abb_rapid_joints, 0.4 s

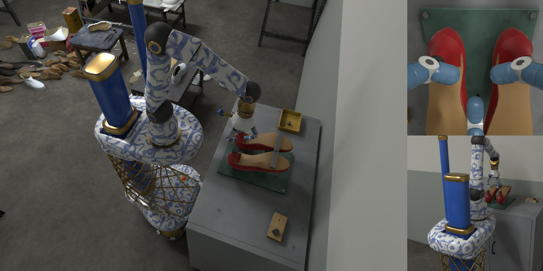R joints 13 2 16 119 -1 59 -56, 401 19 161, -1 0 -100, 50 87 -1, 34, tips 0 -25 132, 22 12 133, -22 13 132. Torso joints 552. Base. Camera 452 -600 986, -19 56 -81, 94 34 2
MoveAbsJ [12.6,1.8,16.1,119.2,-0.8,59.5,-55.9], vmax, fine, tool0;
g_MoveTo 33.8;
Set_thumb [0.0,-24.9,132.4];
Set_index [21.6,12.2,132.7];
Set_middle [-21.6,12.5,132.3];
Set_torso [552.1];
Set_base [0.0,0.0,0.0];

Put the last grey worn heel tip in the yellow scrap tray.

MoveAbsJ [7.1,4.2,20.3,118.5,-1.6,58.1,-45.9], vmax, fine, tool0;
Set_thumb [0.0,-25.0,132.4];
Set_index [21.9,12.3,132.9];
Set_middle [-21.9,12.6,132.3];
Set_base [0.1,-0.1,0.0];
